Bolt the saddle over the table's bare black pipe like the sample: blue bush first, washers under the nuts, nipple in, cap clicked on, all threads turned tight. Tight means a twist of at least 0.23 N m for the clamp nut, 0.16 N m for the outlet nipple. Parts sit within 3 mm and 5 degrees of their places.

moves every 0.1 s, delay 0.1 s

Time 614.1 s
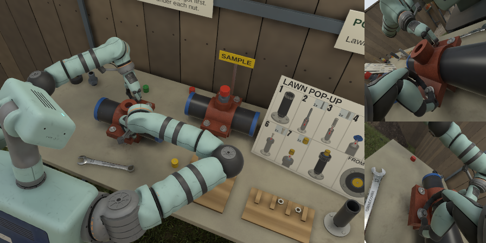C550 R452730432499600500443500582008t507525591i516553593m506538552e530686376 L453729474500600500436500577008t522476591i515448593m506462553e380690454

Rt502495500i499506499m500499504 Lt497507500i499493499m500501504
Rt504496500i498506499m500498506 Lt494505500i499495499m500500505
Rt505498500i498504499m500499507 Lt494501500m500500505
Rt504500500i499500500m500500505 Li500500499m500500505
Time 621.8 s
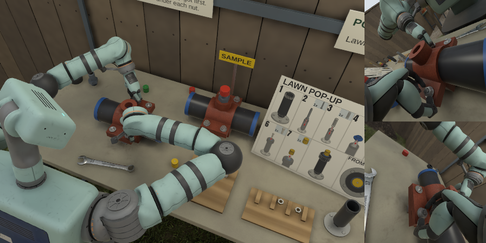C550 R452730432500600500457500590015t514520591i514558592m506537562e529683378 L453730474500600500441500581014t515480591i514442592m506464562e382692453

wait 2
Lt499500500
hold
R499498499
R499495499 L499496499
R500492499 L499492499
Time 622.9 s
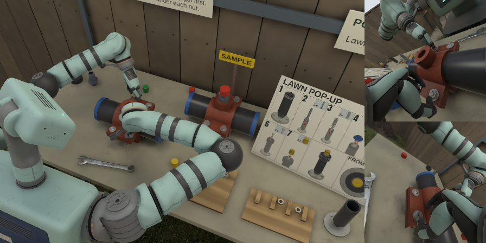C550 R452722432500600500457500590015t514520591i514558592m506537562e528678377 L453722474500600500441500581014t514480591i514442592m506464562e384690453

R507462502 L501461494e510484496
R514460505 L502461491500498500500e509484496
R525465509500503500500 L502474492500489500500e495493502
R534473512500505500500 L501488494500479500500
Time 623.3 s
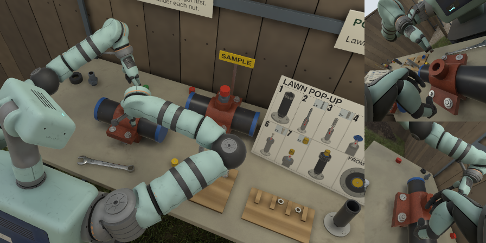C550 R459706434500600500458500591015t514520591i514558592m506537562e530669372 L455707472500600501436500577014t514480591i514442592m506464562e384684453

R539484514500507500500 L500494496499472500500
R540492515500508499500 L501493496499468500500
R538497513500508499500 L501494494500467500500
R536498512501507500500 L501494493500466499500
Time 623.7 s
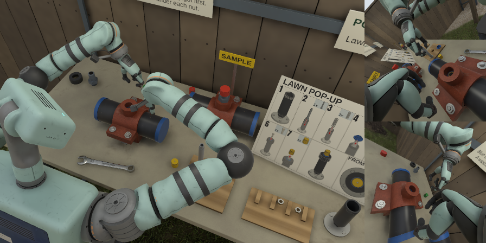C550 R474703441500600499467500594015t514520591i514558592m506537562e532669366 L455705470499600500411499545014t514480591i514442592m506464562e375686456

R531498510501506500500 L501495493500466499500
R527498509500506499500 L502495493500467499500
R522499508500505499500 L502496493499467500500
R517499506500503499500 L502497493499466500500
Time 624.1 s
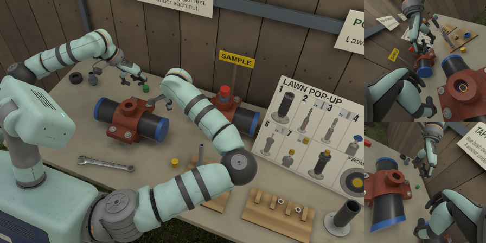C550 R489702446500600500476500597015t514520591i514558592m506537562e534671362 L457704467500600500401500489014t514480591i514442592m506464562e364682457

R510499503500502500500 L503497493500466500500
L503498492500466499500
L502498492500466499500
L502498493500467500500
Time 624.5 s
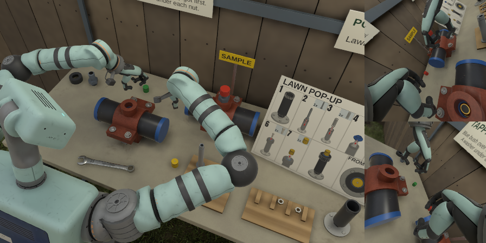C550 R491703447499600500478500598015t514520591i514558592m506537562e534671362 L458704464500600500419500441014t514480591i514442592m506464562e366673456

L502498494500471500500
L502498494500476500500
L500498496500486500500
hold
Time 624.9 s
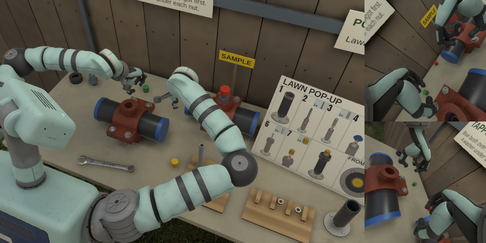C550 R491703447499600500478500598015t514520591i514558592m506537562e534671362 L460704462500600500444500417014t514480591i514442592m506464562e372665453

hold
hold
hold
hold
R499497500
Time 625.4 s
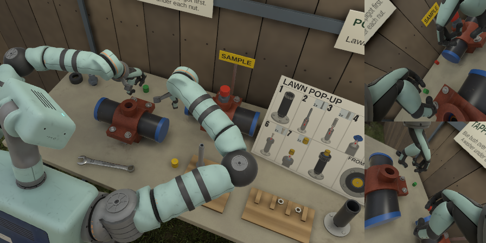C550 R491703447499600500478500598015t514520591i514558592m506537562e534671362 L459704463500600500444500417014t514480591i514442592m506464562e372665453

R498497500
hold
hold
hold
B500498500
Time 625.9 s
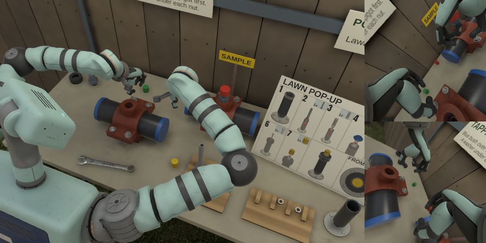C550 R491702447499600500478500598015t514520591i514558592m506537562e534671362 L459704462500600500444500417014t514480591i514442592m506464562e372665453

B499493500
B497487500
B495479500
B493472499
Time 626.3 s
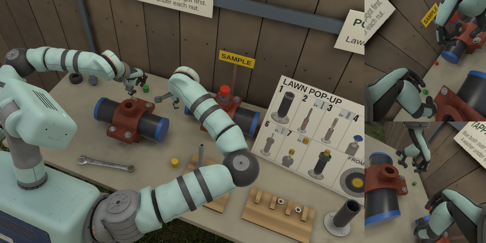C550 R494702445500600500478500598015t514520591i514558592m506537562e539671359 L462704461500600500444500417014t514480591i514442592m506464562e376665450

B492465499
B490459499
B489453500
B488448499
